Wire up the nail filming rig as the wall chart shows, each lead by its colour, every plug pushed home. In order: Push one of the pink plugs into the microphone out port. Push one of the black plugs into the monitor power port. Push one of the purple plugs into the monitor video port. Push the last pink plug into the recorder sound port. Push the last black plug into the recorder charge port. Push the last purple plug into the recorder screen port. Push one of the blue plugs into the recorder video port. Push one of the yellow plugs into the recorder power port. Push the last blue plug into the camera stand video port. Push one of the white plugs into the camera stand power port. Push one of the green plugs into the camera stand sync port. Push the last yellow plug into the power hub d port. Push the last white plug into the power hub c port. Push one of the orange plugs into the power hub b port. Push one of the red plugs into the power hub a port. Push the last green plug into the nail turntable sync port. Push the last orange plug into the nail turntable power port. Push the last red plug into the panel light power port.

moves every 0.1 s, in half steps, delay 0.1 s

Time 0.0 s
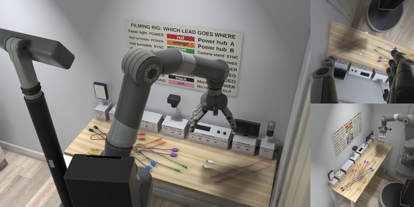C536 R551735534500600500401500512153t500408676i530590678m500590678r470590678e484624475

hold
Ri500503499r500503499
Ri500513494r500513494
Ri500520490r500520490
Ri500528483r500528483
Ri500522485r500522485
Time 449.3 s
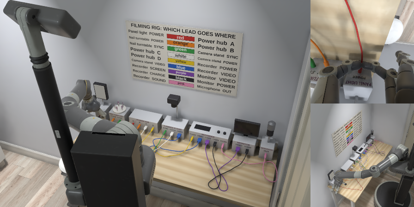C536 R390815654510598518406503533000t500486659i530601674m500508660r470596676e390721547

R506494503t500501497i500513492m500498497r500516491
R504496501t500495499i500521486m500508499r500522487
R502496502t500493500i500520486m500510500r500521487
R502496502t500493500i500514489m500511501r500515488
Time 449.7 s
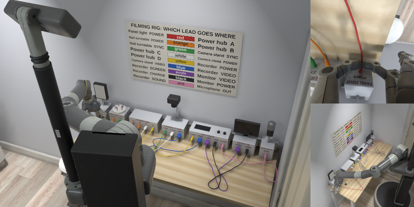C536 R390815654510598519406503533000t500485658i530610668m500509659r470608669e389721546

R502494500t500497500m500503501r500509492
R498486490t500491499i500504497m500507500
R491474478t500485499m500514500r500505496
R492458460t500483501m500517501e459482453
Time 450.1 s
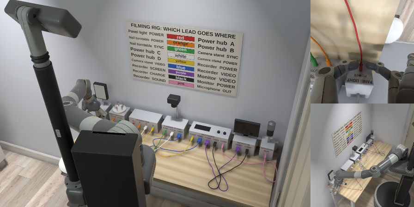C536 R390813653510598519406503533016t500479658i530624657m500518660r470619662e388720545

R495446441502502500500m500513502e443470435
R500434423504504501500t500493502r500504496e436456415
R502430409504506501500e438452401
R502432405504506499500m500501500e447458401
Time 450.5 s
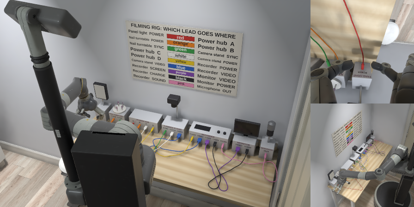C536 R388800638509597521406501535049t500463659i530625657m500535662r470623659e372710524

R504436410502504498500r500504496e458460404
R505450430500504498500
R503468456500504498500
R502484476
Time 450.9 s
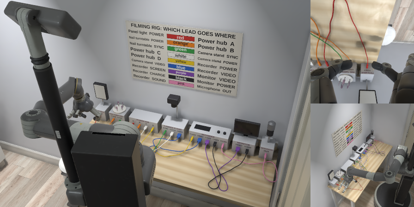C536 R389788622509597524407499537050t500462660i530625657m500536662r470622660e366704510

R502492490
R503498496
hold
R500500500
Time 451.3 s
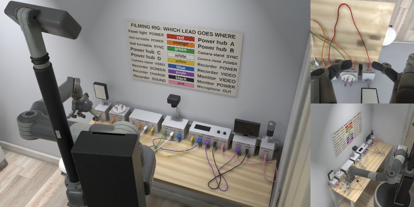C536 R389786619510597524408500538050t500462660i530625657m500536662r470622659e365702506

hold
hold
hold
hold
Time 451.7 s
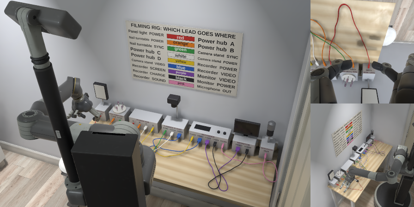C536 R389786619510597524408500538050t500462660i530625657m500536662r470622659e365702507

hold
hold
hold
hold
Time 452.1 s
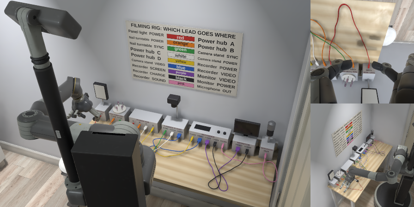C536 R389786619510597524408501538050t500462660i530625657m500536662r470622659e365702507

hold
hold
hold
hold
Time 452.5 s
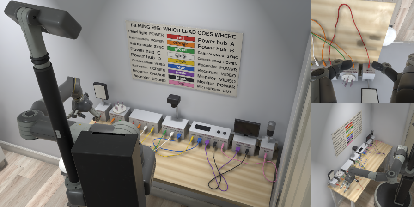C536 R389786619510597524408501538050t500462660i530625657m500536662r470622659e365702507

done
